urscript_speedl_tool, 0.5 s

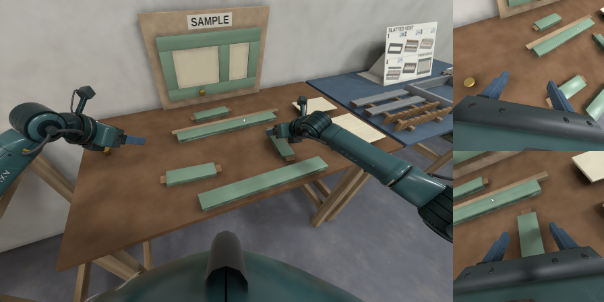R 203 438 547, -17 67 72, 97 0 22, 83. L -286 351 413, 29 71 64, 91 0 -42, 80. Base. Head 0 45. Camera 490, 0 70 71, 100 0 0

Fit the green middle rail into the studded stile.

speedl(in_tool([-0.038, -0.003, 0.042, -0.01, 0.00, -0.01]), a=5) # right
rq_move(105) # right
speedl(in_tool([0.000, 0.000, 0.000, 0.00, 0.00, 0.00]), a=5) # left
rq_move(70) # left
set_base([0.000, 0.000, 0.000])
set_head([0.00, 0.00])
